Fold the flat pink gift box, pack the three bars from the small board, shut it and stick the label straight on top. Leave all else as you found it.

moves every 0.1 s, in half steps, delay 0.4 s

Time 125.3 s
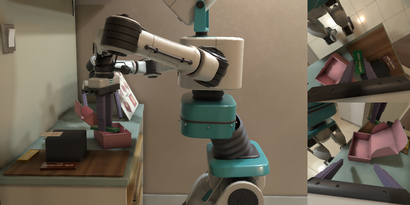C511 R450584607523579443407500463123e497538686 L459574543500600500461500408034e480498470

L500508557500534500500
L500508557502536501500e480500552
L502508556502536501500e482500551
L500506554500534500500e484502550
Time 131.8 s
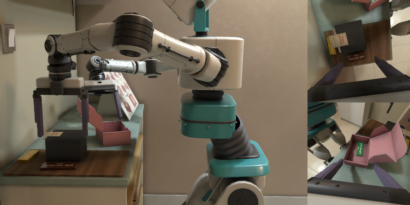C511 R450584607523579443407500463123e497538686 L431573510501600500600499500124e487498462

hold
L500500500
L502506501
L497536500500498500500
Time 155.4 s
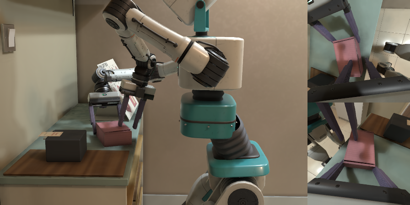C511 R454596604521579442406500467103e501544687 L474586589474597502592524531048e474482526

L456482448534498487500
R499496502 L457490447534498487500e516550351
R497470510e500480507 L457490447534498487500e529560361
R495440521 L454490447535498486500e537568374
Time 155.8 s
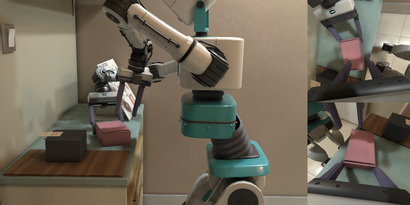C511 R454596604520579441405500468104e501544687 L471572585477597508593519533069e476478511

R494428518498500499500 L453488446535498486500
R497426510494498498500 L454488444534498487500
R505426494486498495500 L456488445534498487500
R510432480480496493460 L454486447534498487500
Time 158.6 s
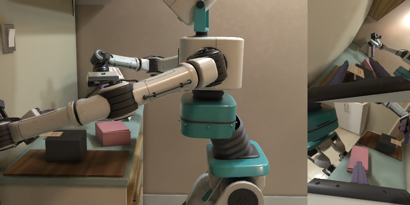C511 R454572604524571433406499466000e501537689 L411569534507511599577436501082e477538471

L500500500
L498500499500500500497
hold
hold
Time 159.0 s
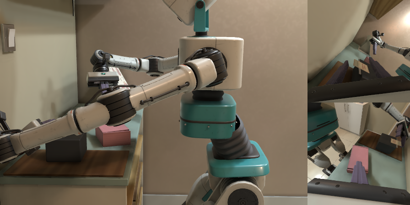C511 R454572604524571433406500466000e501537689 L411576535508511599577436501082e476543475

hold
L502500501500500500497
hold
L500500500500500500497
hold
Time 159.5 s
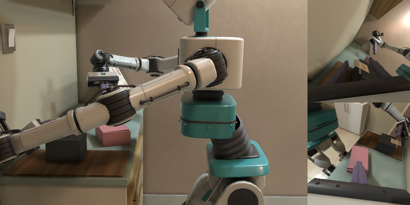C511 R454572604524571433406500466000e501537689 L411576535508511599577436501079e476543476

L500500500500500500497
hold
L500500500500500500497
hold
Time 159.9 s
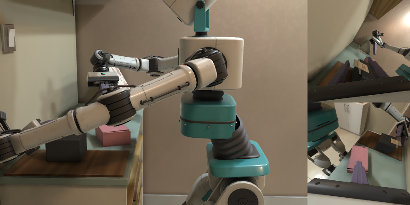C511 R454572604524571433406500466000e501537689 L411576535507511599577436501073e476543475

L500500500500500500497
hold
L500500500500500500497
hold
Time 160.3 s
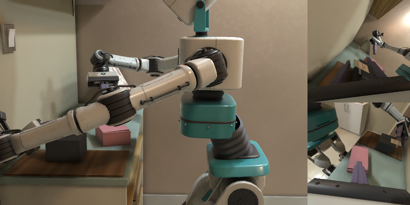C511 R454572604524571433406500466000e501537689 L411576535507511599577436501067e476543475

L500500500500500500497
hold
L500500500500500500497
hold
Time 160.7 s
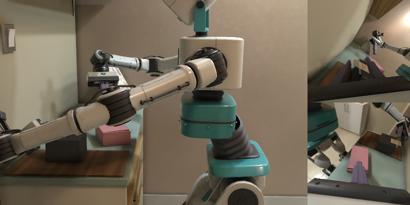C511 R454572604524571433406500466000e501537689 L411576535508511599577436501061e476543475

L500500500500500500497
hold
L500500500500500500497
hold
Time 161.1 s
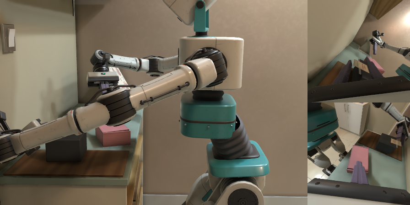C511 R454572604524571433406500466000e501537689 L411576535508511599577436501055e476543475

L500500500500500500497
hold
L500500500500500500497
hold
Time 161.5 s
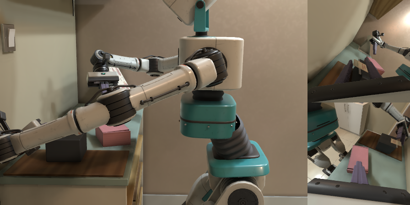C511 R454572604524571433406500466000e501537689 L411576535507511599577436501049e476543475

L500500500500500500497
hold
L500500500500500500497
hold
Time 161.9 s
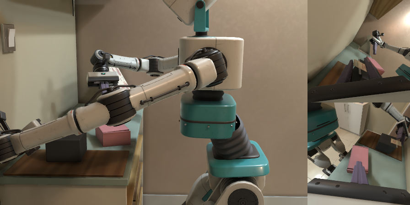C511 R454572604524571433406500466000e501537689 L411576535507511599577436501043e476543475

L500500500500500500497
hold
L500500500500500500497
hold
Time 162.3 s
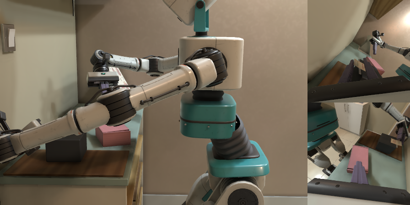C511 R454572604524571433406500466000e501537689 L411576535508511599577436501037e476543475

L500500500500500500497
hold
L503502500500500500497
hold
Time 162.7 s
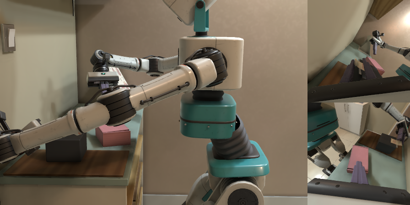C511 R454572604524571433406500466000e501537689 L410576535507511599577436501032e476543475

L503502500500500497497
hold
L504502501500502500497
hold
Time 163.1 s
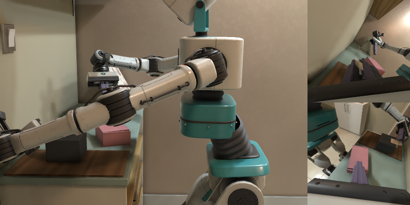C511 R454572604524571433406500466000e501537689 L410576535507511599577436502026e476543475

L506502499498502499497
hold
L504504501498502499497
hold
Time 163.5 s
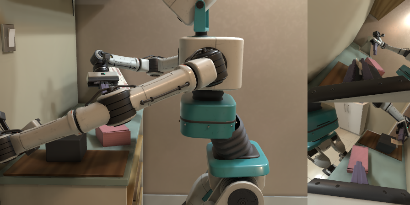C511 R454572604524571433406500466000e501537689 L410575535506510599577436502021e476543475

L504504501500502500497
hold
L500500500500500500497
hold
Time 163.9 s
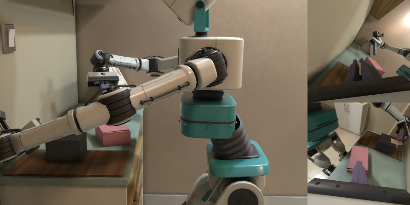C511 R454572604524571433406500466000e501537689 L410575535507511599577436502015e476542475

L500500500500500500497
hold
hold
L503482500
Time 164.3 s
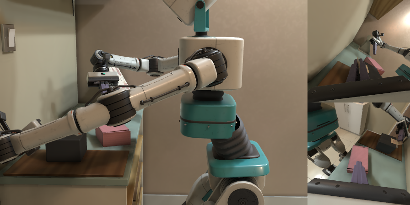C511 R454572604524571433406500466000e501537689 L411576535507511599577436501008e476543476

L503462500
L503452500
L504448498
L520440500499498502500
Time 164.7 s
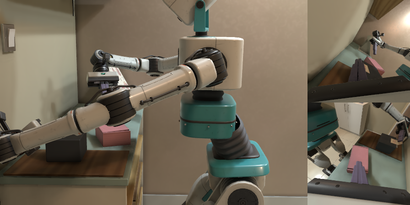C511 R454572604524571433406500466000e501537689 L410576535507511599577436501000e476543476

L543434502499496504500e558454421
L565452510500492507500
L576476521499490509500
L574494544499490512500
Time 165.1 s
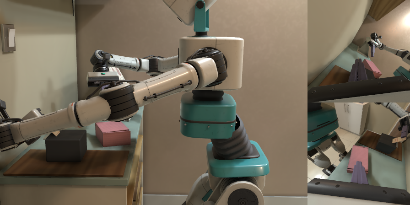C511 R454572604524571433406500466000e501537689 L411567535507511599577436501000e478538469

L561504569499490512500
L552510585499490512500
L550510588499490512500
L550510588497490510500e508502496
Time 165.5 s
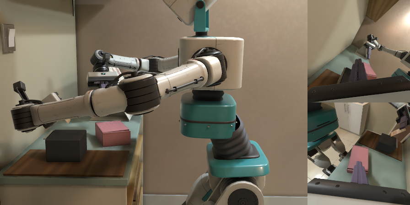C511 R454572604524571433406500466000e501537689 L422557536502512599579439506000e494530452

L547510588497490510500e495502504
L546510590498490513500
L547512588499490512500
L545510587497490510500
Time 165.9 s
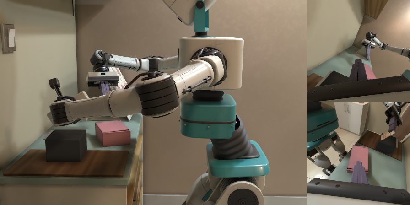C511 R454572604524571433406500466000e501537689 L436558554492513599584447514000e502530447

L547510586497488510500
L547518578499488512500
L549528565499490512500
L543532543499492509500
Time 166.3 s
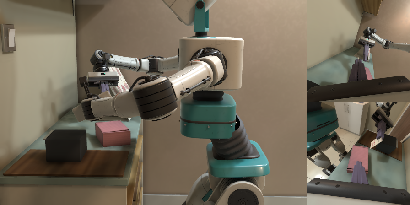C511 R454572604524571433406500466000e501537689 L446560574483514598587455521000e500533448

L532530524498494506500
L520520510
hold
L500502500500500500500
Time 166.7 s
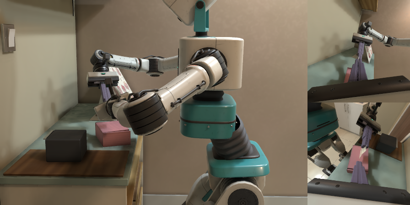C511 R454572604524571433406500466000e501537689 L457564591474513596588463529000e495544455

hold
hold
L500504500
L500508500
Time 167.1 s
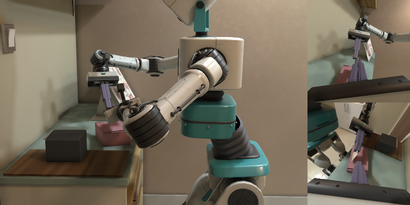C511 R454572604524571433406499466000e501537689 L462568594471513595588465532000e496550457

L498516499
L494522498
L488522496
R501502498 L483520493
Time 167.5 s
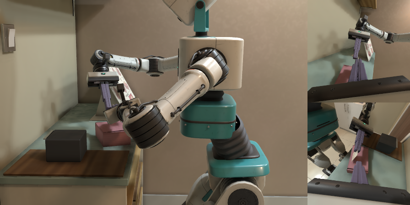C511 R454572604524571433406500466000e501537689 L462569594471513595588466532000e496551457

R512510487 L480522493
R524518473 L480524493
R530520470 L482524494
R530520470500502500500 L486524495
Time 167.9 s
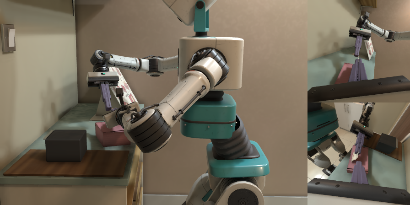C511 R454572604524571433406500466000e501537689 L461572594471513595588465532000e497554457

R530520470 L491520496
R528522471 L495514496
R516526477
R505530486 L498502499
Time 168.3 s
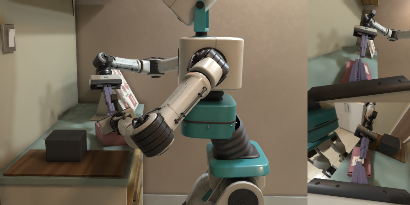C511 R458575601524571433406500466000e502539690 L457577592471513595588465532000e499556458

R499528494
R498522499 L500500500
R498520499
hold
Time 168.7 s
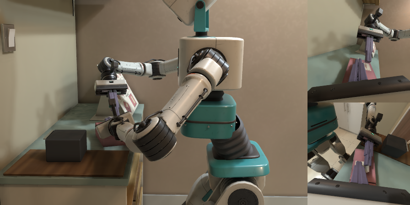C511 R464579594523571433406500467000e503542690 L455581591471513595588466532000e500559458

hold
R502518504
hold
hold
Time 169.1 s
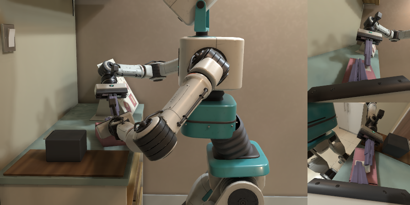C511 R464583593523570432406499467000e503543689 L455581591471513595588466532000e500558458

L500498500500500500516
hold
L497498500
hold
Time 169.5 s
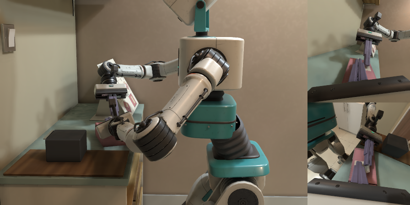C511 R464583593523570432406499467000e503543689 L455581591471513595588466532000e500559458

hold
hold
L500500500
hold
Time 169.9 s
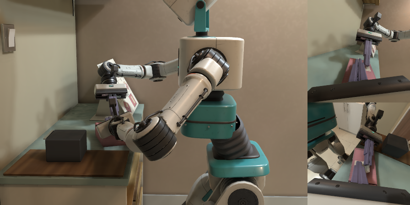C511 R464583593523569432406499467000e503543689 L455580591471513595588466532000e500558458

hold
hold
L490494497
L482488494
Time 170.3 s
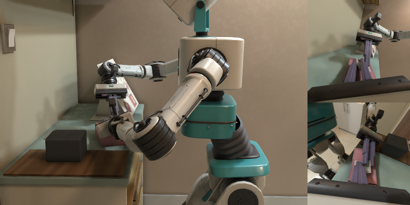C511 R464583593523569432406499467000e503543689 L455580591471513595588466532017e500558458

L486492495
hold
hold
hold
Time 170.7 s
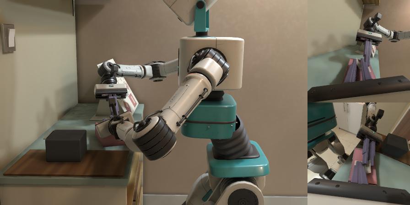C511 R464583593523570432406499467000e503543689 L454580591471513595588466532017e500558458

hold
hold
Le506508502
Le507510500
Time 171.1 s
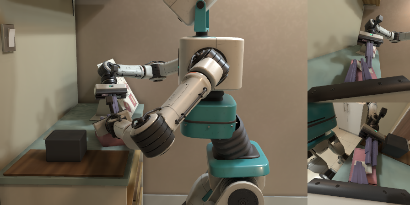C511 R464583593523570432406499467000e503543689 L453579591471513595588466532017e499556458

Le509512501
Le512516501
Le515520503
Le522528504
Le526536504
Le533544509
Le538550513
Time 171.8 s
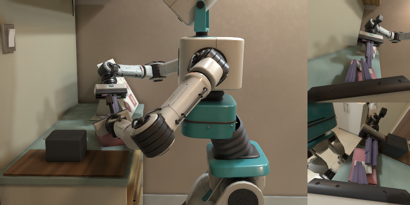C511 R464583593523570432406499467000e503543689 L453579591471513595588466532017e499556458

Le538550515
L498494496500500500540e529534511
L495482489500500500540e514506498
L497468480500500500540
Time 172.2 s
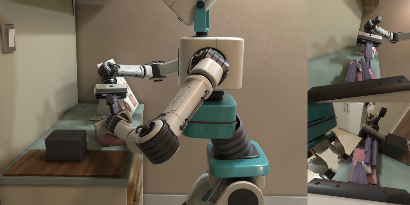C511 R464583593523569432406499467000e503543689 L453578591472513595589466531017e503562459

L505452469500500500540
L515446462493502500500
L523450458482504497500
R500510503 L529460457474504496500
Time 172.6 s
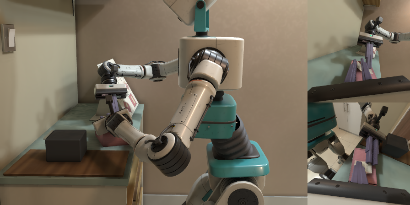C511 R464583593523570432406499467000e503543689 L453577589471513595588465532020e509569460

R499494502 L533466455469506495500
R488488496 L534468453467506494500
R469490488 L536466454469506495500
R467504488 L529474464476506495500
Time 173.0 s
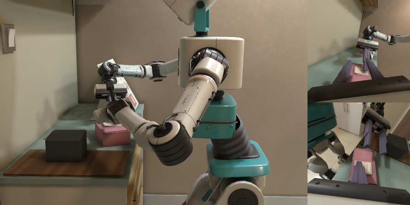C511 R464583593523570432406499467000e503543689 L456566581473520594589467533057e510557452

R482518494 L513488482
R496520499
R499512502
R499506502 L499502502500500500500
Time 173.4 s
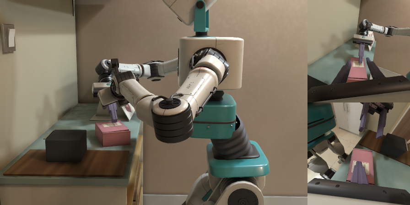C511 R461581592523570433406500467000e500543687 L463558571477542588589472537060e510542445

R502492501
R492486497
R471490489
R467506488
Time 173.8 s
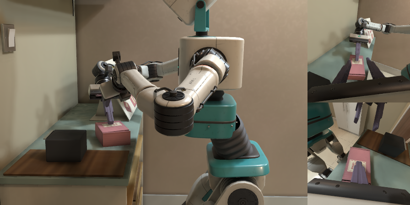C511 R458583591523570433406499466000e499543685 L465557569479547586589473537060e510540444

R482520494
R496520499
hold
hold
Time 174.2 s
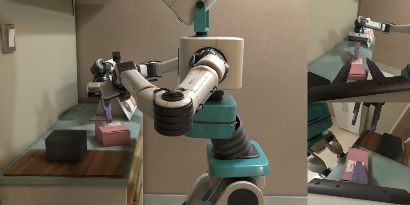C511 R455581590523571433406500467000e497542683 L465557569479547586589473537060e510540444

hold
hold
R501472508512500504540e492468504
R502436521524500508540e485438507
